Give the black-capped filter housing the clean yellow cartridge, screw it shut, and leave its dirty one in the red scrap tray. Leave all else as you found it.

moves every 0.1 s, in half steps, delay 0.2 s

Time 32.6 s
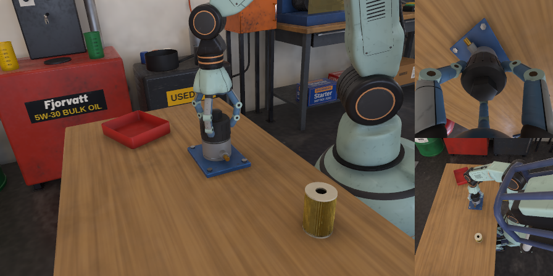C526 R497583439500600500575500434069t500457646i536522646m463521646e569474425

hold
R501498502501502502500t500515497i483487495m519489495
Rt500505499i494496499m506496499
R501498502500502500500t500499500i501501500m499500500
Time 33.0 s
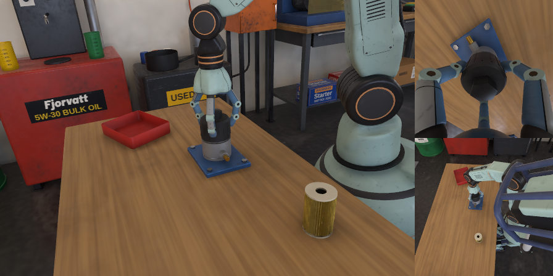C526 R497583439500600500578500437069t500457646i537521646m463522646e570474425

R501500502500512500500t500497500i503502500m497501500
R500500500500550500500t500495500i504502500m496502500
R500500500500590500500t500494500i506503500m495503500
R500500500500612500500t500496500
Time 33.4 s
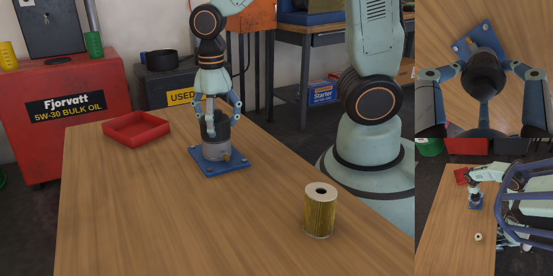C526 R497583439500600500572500430074t500455646i538522646m461523646e570474425

R500500500498618501500i503502500m498501500
R500500500498618501500
R500500500500618500500
R500500500500618500500
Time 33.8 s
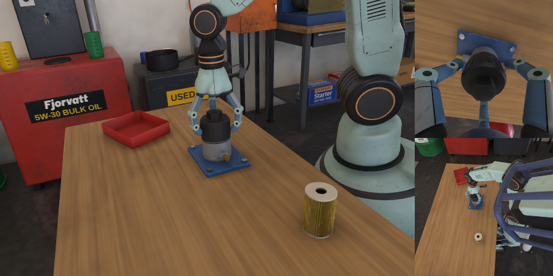C526 R497583439500600500486500401084t500450646i543525646m457525646e570474425

R500500500500620500500
R500500500500620500500
R500500500498620501500
R500500500498620501500
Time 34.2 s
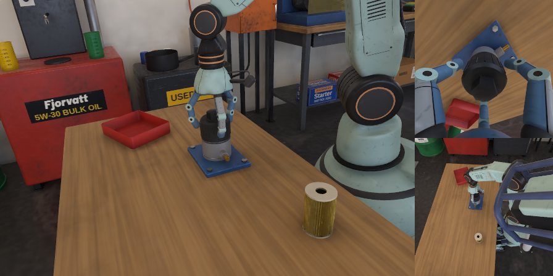C526 R497583439500600501414500449084t500450646i543525646m457525646e570474425

R500500500500618500500
R500500500500618500500
R500500500498618501500
R500500500498620501500
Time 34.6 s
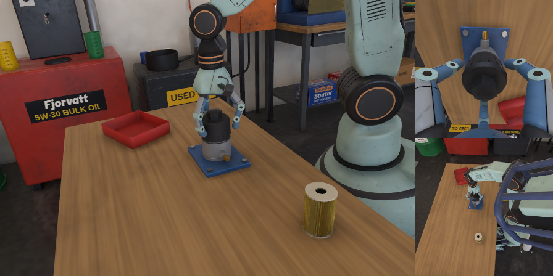C526 R497583439500600501403500524084t500450646i543525646m457525646e570474425

R500500500500618500500
R500500500500620500500
R500500500498616501500
R500500500498618501500
